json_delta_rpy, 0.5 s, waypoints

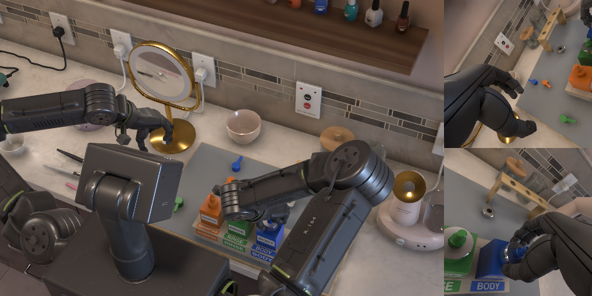R 424 -69 990, 0 0 -100, 90 -43 0, 30, tips 13 18 105, 21 60 105, 6 60 105, -9 35 47, -18 35 42. L 425 219 1129, 0 0 -100, -86 50 0, 44, tips 13 -11 105, 20 -67 106, 5 -67 105, -8 -34 56, -18 -33 49. Base. Camera -331 -415 2192, 57 34 -75, 46 -89 -6

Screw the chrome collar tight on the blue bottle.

{"right": {"position": {"x": -0.2, "y": 0.2, "z": 0.5}, "rotation": {"roll": 0.2, "pitch": 0.1, "yaw": 35.8}, "grip": 0.55, "thumb": {"thumb_x": -0.3, "thumb_y": -7.4, "thumb_z": 0.0}, "index": {"index_x": -0.5, "index_y": 8.3, "index_z": 0.0}, "middle": {"middle_x": 0.0, "middle_y": 7.7, "middle_z": 0.0}, "ring": {"ring_x": 0.0, "ring_y": -0.5, "ring_z": 3.0}, "little": {"little_x": 0.0, "little_y": -1.0, "little_z": 2.5}}, "left": {"position": {"x": -0.2, "y": 0.1, "z": -0.3}, "thumb": {"thumb_x": 0.1, "thumb_y": 0.5, "thumb_z": 0.0}, "index": {"index_x": 0.0, "index_y": 0.1, "index_z": 0.0}, "middle": {"middle_x": 0.0, "middle_y": 0.1, "middle_z": 0.0}, "ring": {"ring_x": 0.0, "ring_y": 0.0, "ring_z": 0.1}, "little": {"little_x": 0.1, "little_y": 0.0, "little_z": 0.1}}, "base": {"forward": 0.1, "left": -0.1, "turn_left": 0.0}}
